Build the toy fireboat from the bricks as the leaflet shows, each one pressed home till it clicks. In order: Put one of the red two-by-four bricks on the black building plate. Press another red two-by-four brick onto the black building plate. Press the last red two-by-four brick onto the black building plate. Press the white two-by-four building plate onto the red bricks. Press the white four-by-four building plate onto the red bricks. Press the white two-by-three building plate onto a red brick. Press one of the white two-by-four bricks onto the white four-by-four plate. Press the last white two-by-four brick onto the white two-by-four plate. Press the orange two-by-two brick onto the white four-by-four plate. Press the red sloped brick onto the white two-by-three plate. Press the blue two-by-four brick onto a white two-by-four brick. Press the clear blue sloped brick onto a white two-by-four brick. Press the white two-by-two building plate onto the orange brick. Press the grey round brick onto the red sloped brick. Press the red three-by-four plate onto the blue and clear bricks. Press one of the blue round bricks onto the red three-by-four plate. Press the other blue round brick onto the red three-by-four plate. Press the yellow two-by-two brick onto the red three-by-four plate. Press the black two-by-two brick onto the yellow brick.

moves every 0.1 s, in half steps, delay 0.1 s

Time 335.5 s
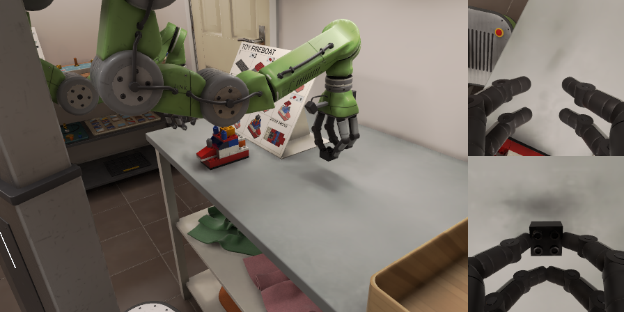C526 R555597452501600500449500586025t519480646i518521647m482505641r482495641e488550416 L455600517500600500548500588030t519523646i518477646m482478646r482523646e397559471

R424460544
R422470547i501462481r500519489
R418476547500498502500i501462481
R416484548i501462481
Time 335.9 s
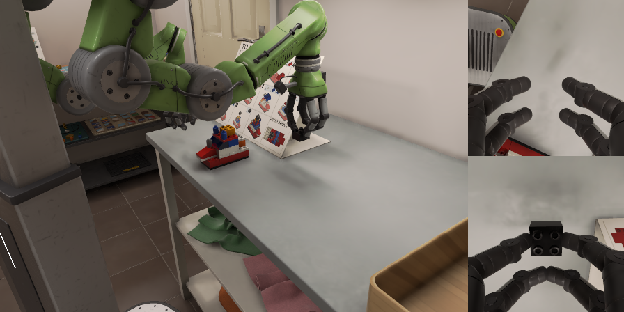C526 R539588462501600500449501586025t519480646i518521647m482505641r482495641e481547416 L455600517500600500548500588030t519523646i518477646m482478646r482523646e397559471

R416490548i501462481
R416492548i502462481
R417494550503500504500i502462481
R417498550i502462481
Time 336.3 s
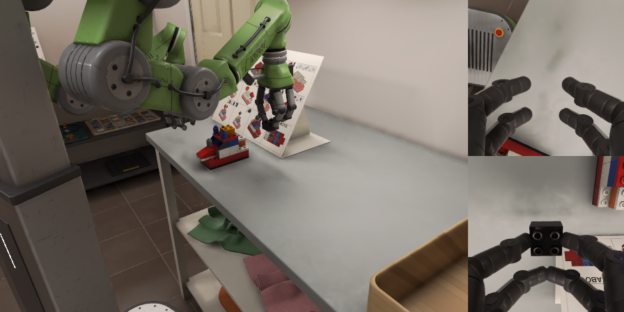C526 R521585473501600500449501586025t519480646i518521647m482505641r482495641e475547416 L455600517500600500548500588030t519523646i518477646m482478646r482523646e397559471

R416498548i502462481
R420498545i502462481
R427498540i502462481
R444500531i502462481
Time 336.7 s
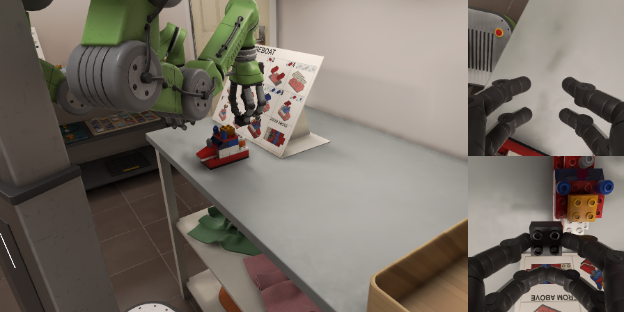C526 R503585484501600501449500586025t519480646i518521647m482505641r482495641e472548418 L455600517500600500548500588030t519523646i518477646m482478646r482523646e397559471

R463500520i502462481
R480498511t499526488i502462481
Ri502462481
Ri502462481
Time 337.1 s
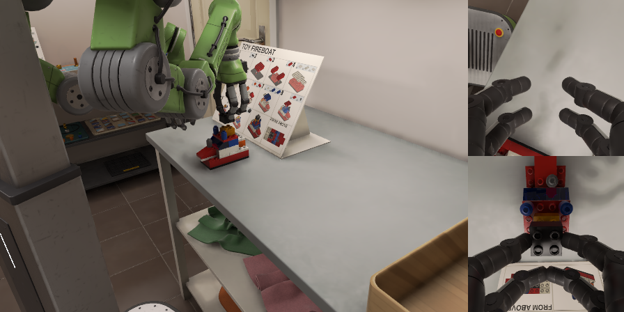C526 R494585490500600501449500586025t519480646i518521647m482505641r482495641e471549421 L455600517500600500548500588030t519523646i518477646m482478646r482523646e397559471

Ri502462481
R500500498i502462481
R499506496500502500500i502462481
R497512496498504500500i502462481
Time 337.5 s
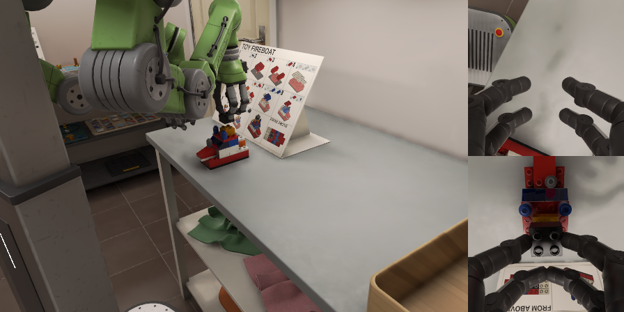C526 R494585490500600501449499586025t518480646i518521647m482505641r482495641e471549421 L455600517500600500548500588030t519523646i518477646m482478646r482523646e397559471

R498514498i502462481e500502500
R500510498t501526488i502462481e500500498
R500506498i502462481e500500498
R500504498i502462481e500498498
